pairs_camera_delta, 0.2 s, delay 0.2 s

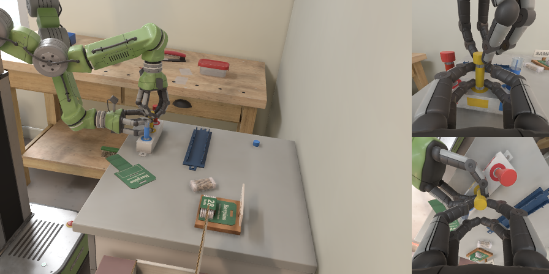R -179 -79 1234, -5 91 42, 81 -21 55, 18, tips 18 -16 147, 18 17 147, -18 6 142, -18 -6 142. L -197 -48 1267, 99 8 8, 3 50 -86, 12, tips 18 13 146, 18 -15 146, -18 -14 146, -18 13 146. Base. Camera 679, 11 -86 -50

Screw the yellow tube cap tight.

R: position x=-10 y=+1 z=-3 rotation rx=-4.4 ry=+34.2 rz=+19.7 grip=-15 thumb thumb_x=+0 thumb_y=+12 thumb_z=-5 index index_x=+0 index_y=-18 index_z=-7 middle middle_x=+0 middle_y=-4 middle_z=-1 ring ring_x=+0 ring_y=+4 ring_z=-1 | L: position x=+0 y=+0 z=+0 rotation rx=+0.1 ry=+0.0 rz=+0.1 grip=-12 thumb thumb_x=+0 thumb_y=-9 thumb_z=-4 index index_x=+0 index_y=+14 index_z=-5 middle middle_x=+0 middle_y=+16 middle_z=-6 ring ring_x=+0 ring_y=-16 ring_z=-6 | base forward=+0 left=+0 turn_left=+0.0
